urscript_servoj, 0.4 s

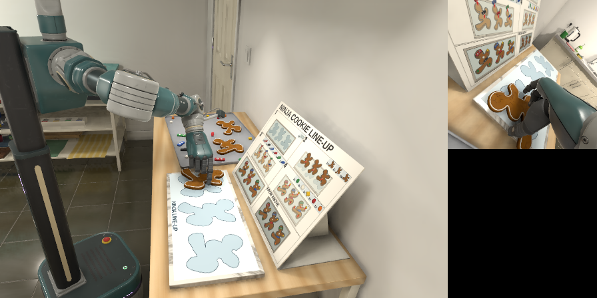R joints 22 95 -45 124 58 -100 145, 305 -468 36, -1 -1 -100, -32 -95 2, 57, tips 15 -2 125, 15 96 125, 6 44 74, -10 41 64, -22 39 57. Torso joints 683. Base. Camera -199 -1104 554, 60 65 -46, 75 -66 5
servoj([0.3828, 1.6543, -0.7850, 2.1695, 1.0168, -1.7427, 2.5235])
rq_move(104)
set_thumb([0.015, -0.002, 0.125])
set_index([0.015, 0.096, 0.125])
set_middle([0.006, 0.044, 0.074])
set_ring([-0.010, 0.041, 0.064])
set_little([-0.022, 0.039, 0.057])
set_torso([0.683])
set_base([0.000, 0.000, 0.0000])

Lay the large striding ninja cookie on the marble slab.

servoj([0.4486, 1.7013, -0.7567, 2.2057, 1.0672, -1.7777, 2.4515])
set_thumb([0.015, -0.001, 0.125])
set_middle([0.006, 0.043, 0.074])
set_ring([-0.010, 0.040, 0.066])
set_little([-0.021, 0.039, 0.060])
set_torso([0.684])
set_base([0.000, 0.000, 0.0001])
